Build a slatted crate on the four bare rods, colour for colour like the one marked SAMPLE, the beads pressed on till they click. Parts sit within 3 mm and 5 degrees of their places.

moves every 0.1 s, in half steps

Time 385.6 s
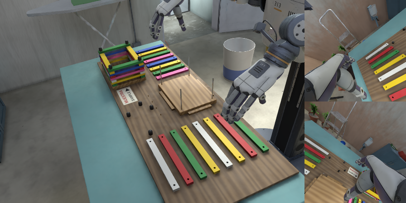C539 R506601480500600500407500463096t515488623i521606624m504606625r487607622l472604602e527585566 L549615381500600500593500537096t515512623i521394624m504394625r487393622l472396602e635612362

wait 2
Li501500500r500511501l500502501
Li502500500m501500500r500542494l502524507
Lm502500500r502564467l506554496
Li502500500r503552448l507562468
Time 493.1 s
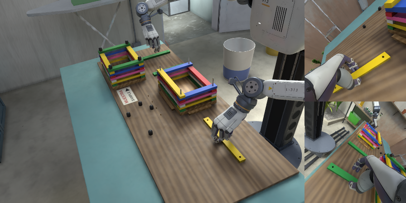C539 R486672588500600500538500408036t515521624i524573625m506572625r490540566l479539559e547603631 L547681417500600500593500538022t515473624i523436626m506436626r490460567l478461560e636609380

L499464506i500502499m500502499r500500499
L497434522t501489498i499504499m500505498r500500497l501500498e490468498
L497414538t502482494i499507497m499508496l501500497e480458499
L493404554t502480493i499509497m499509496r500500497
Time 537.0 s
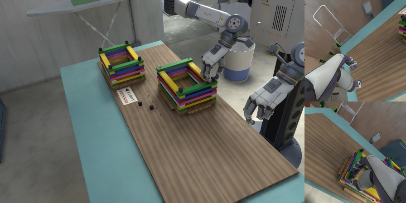C539 R547652472500600500407500462016t515532624i524563625m506563625r490539564l479539558e515594543 L568641399500600500593500537040t515481624i524426625m506426626r490460566l479461559e670594380

R502500500t499503500i500496500r500501503
Rt500501500i500499500m501500500
Rt501513496i499495498m500495498r500501498l500500498
Rt503524490i498489496m499489495r500500497l501500497
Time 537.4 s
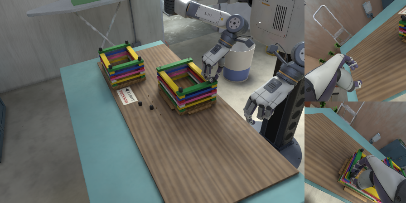C539 R548652473500600500407500462010t515535624i523560625m506560624r490540565l478539559e515594543 L568641399500600500593500537040t515481624i524426625m506426626r490460566l479461559e670594380

R500498500t502521492i498490497m499491496
R498496500t502522490i498490496m500492496r500500497l501501497
R498494500t502524489i498488495m500491495r500500497
Rt503525489i498487495m500490495l500500498
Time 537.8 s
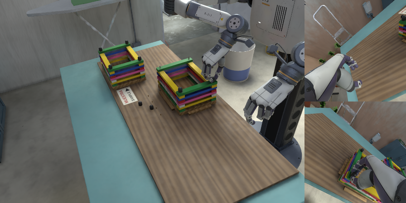C539 R548652472500600500407500462008t516537623i523560625m506559624r490540562l479540556e515594543 L568641399500600500593500537040t515481624i524426625m506426626r490460566l479461559e670594380

Rt502523490i498487495m499491495r500500497l500500498
Rt502522491i498488496m500491496l500500498
R500496500t501520491i498489496m500492496r500501497l500501498
Rt501515494i499492497m500494497
R500498500t500505498i499497499m499498499r500500501l500500501
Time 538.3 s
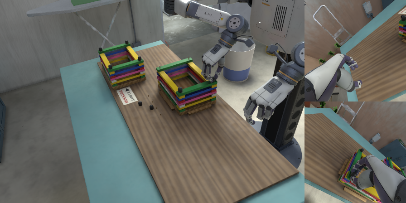C539 R547652472500600500407500462008t516537623i524560625m506559624r490541558l479540553e515594543 L568641399500600500593500537040t515481624i524426625m506426626r490460566l479461559e670594380

Rt500499500i500501500m499501500
R498482501t500497500i500503500m500503500
R489464501t500496500i500505500m500505500
R462458503t500491500i500508500m501509500r500500502l501499502
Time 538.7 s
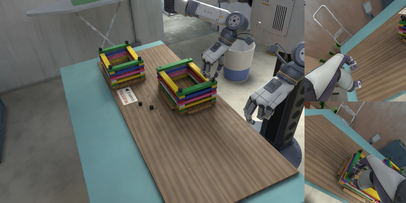C539 R547649472500600500407500462014t515533623i524563625m506562624r490540560l478540554e515592544 L568641399500600500593500537040t515481624i524426625m506426626r490460566l479461559e670594380

R433468506i500505500m501506501r500500504l501499504
R405484507t500494501m501504501r500500504
R393496508r500501503l500500503e492494572
R388502509r500500502e496498567
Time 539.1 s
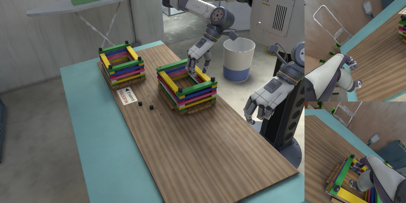C539 R533645473500600500407500462028t515525624i524568625m506568625r490540564l479539558e513590556 L569641399500600500593500537040t515481624i524426625m506426626r490460566l479461559e671594380

R388502509r500500502e497500561
R390508510l500500501e499508551
R391514508e501510537
R391524508e501514529
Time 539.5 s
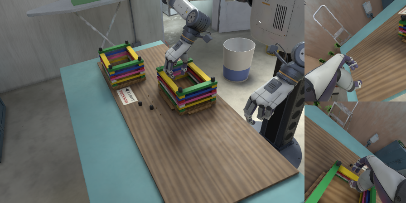C539 R508646475501600500407501462028t515525624i524568625m507568625r490540566l479539559e513591566 L569641399500600500593500537040t515481624i524426625m506426626r490460566l479461559e671594380

R393528506e500516523
R397540507e500518515
R401550508
R403556509
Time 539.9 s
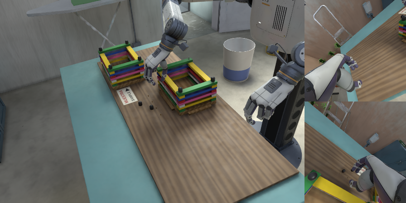C539 R490652476500600500407501462028t515525624i524568625m507568625r490540566l479539560e513594569 L569641399500600500593500537040t515481624i524426625m506426626r490460566l479461559e670594380

R407560508
R416562506
R427562504
R452556502
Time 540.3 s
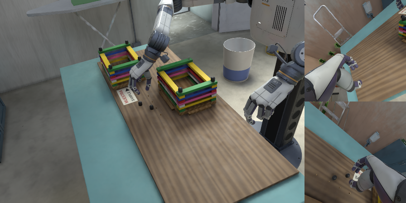C539 R470665478501600500407501462028t515525624i524568625m507568625r490540566l479539560e513601567 L568641399500600500593500537040t515481624i524426625m506426626r490460566l479461559e670594380

R478546499e501516488
R497526497e501510494
R500510498e500500498
Re500500500
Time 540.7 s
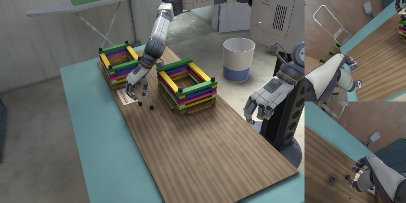C539 R467671478500600500407500462028t515525624i524568625m507568625r490540566l479539560e513603565 L568641399500600500593500537040t515481624i524426625m506426626r490460566l479461559e670594380

hold
hold
hold
R500510500
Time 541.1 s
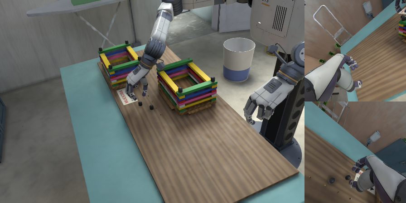C539 R467671478500600500407500462028t515525624i524568625m507568625r490540566l479539560e513603565 L568641399500600500593500537040t515481624i524426625m506426626r490460566l479461559e670594380

R500522500
R500536500
R500540500
R502538500
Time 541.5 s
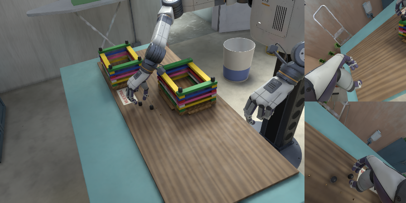C539 R467677478500600500407500462028t515525624i524568625m507568625r490540566l479539560e514606564 L568641399500600500593500537040t515481624i524426625m506426626r490460566l479461559e670594380

R502530500t500505500i500497500m500496500
R500516500
R500508500t500505500m500496500
Rt500504500i500497500m500496500
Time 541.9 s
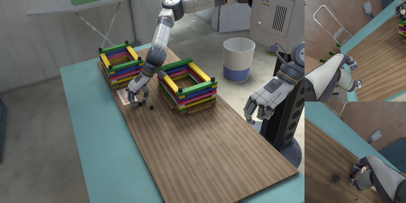C539 R467681478500600500407500462020t515530624i524565625m507564625r490540566l479539560e514609564 L568641399500600500593500537040t515481624i524426625m506426626r490460566l479461559e670594380

Rt500504500i500497500m500496500
Ri500497500
Ri500497500
Rt500507498m500497499r500500499l500500499
